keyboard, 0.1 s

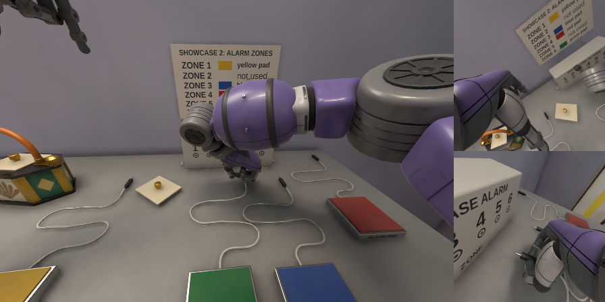R 48 274 368, -1 97 24, 100 -1 8, 0, tips 17 35 106, 19 57 108, 6 43 68, -10 41 60. L -229 -45 238, 0 100 0, 5 0 -100, 71, tips 15 12 123, 15 -104 124, 6 -43 75, -10 -40 66. Base. Head -3 26. Camera 295, 0 45 90, 100 0 0

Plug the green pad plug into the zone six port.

R> d17 r7 w8 e1 x1 middle 0 0 -1 ring 0 1 -1
